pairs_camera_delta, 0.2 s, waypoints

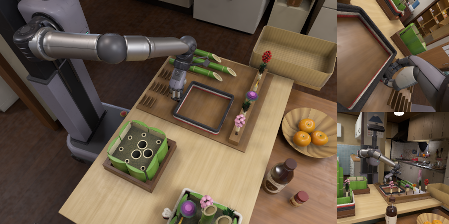R 43 -68 1020, 4 55 83, -45 75 -48, 21, tips 13 22 104, 20 55 105, 5 55 105, -8 34 53. Base. Camera 851, -4 -56 -83

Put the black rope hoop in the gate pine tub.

position x=-2 y=-23 z=-35 grip=-15 thumb thumb_x=+2 thumb_y=+23 thumb_z=-8 index index_x=-2 index_y=-11 index_z=-4 middle middle_x=-1 middle_y=-12 middle_z=-5 ring ring_x=+0 ring_y=+0 ring_z=-2
